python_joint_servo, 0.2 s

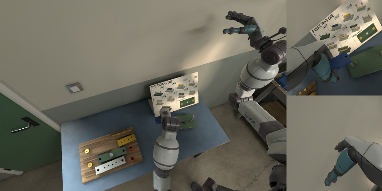R joints 65 39 15 128 23 -91 100, 622 -471 741, 93 36 0, 36 -93 5, 119, tips 21 -14 152, 30 130 154, 6 130 155. L joints 51 13 -41 112 25 -90 19, 646 -91 149, 4 -1 -100, -84 54 -4, 26, tips 23 -26 136, 24 -90 138, 9 -55 79. Torso joints 529. Base. Camera 418 318 1156, 41 -37 -83, -71 -71 -3
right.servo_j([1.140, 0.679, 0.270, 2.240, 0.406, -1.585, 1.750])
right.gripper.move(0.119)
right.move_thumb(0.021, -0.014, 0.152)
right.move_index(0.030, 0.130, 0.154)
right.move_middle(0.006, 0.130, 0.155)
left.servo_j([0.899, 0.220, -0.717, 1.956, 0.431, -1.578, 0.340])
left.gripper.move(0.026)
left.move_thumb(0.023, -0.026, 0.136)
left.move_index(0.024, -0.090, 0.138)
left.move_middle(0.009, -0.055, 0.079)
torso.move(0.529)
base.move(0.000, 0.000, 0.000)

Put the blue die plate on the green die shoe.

right.servo_j([1.138, 0.678, 0.271, 2.241, 0.407, -1.585, 1.749])
left.servo_j([0.969, 0.211, -0.837, 1.975, 0.467, -1.581, 0.439])
left.gripper.move(0.011)
left.move_thumb(0.025, -0.046, 0.131)
left.move_index(0.027, -0.070, 0.131)
left.move_middle(0.009, -0.055, 0.080)
